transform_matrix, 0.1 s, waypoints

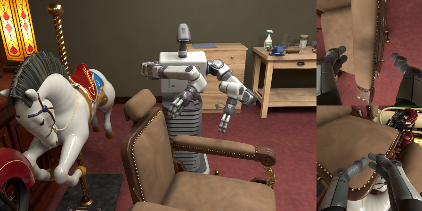R 843 -86 1080, 60 -60 -54, 51 -23 83, 0, tips 0 -11 146, 12 5 147, -12 5 147. L 705 205 925, 31 -30 -90, -87 29 -40, 101, tips 0 60 146, 12 -59 147, -12 -59 147. Camera 2112 -99 1648, -93 -4 -38, -3 100 -3
right matrix: 0.617 0.514 0.595 0.843 0.768 -0.230 -0.598 -0.086 -0.171 0.826 -0.537 1.080; gripper: 0.000; thumb: 0.000 -0.011 0.146; index: 0.012 0.005 0.147; middle: -0.012 0.005 0.147
left matrix: -0.380 -0.871 0.311 0.705 -0.909 0.290 -0.299 0.205 0.170 -0.397 -0.902 0.925; gripper: 0.101; thumb: 0.000 0.060 0.146; index: 0.012 -0.059 0.147; middle: -0.012 -0.059 0.147

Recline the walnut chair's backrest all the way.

right matrix: 0.618 0.514 0.595 0.835 0.768 -0.230 -0.598 -0.117 -0.171 0.826 -0.537 1.074; thumb: 0.000 -0.005 0.145; index: 0.012 0.002 0.146; middle: -0.012 0.002 0.146
left matrix: -0.386 -0.867 0.314 0.705 -0.907 0.295 -0.300 0.205 0.168 -0.401 -0.901 0.925; middle: -0.012 -0.060 0.147
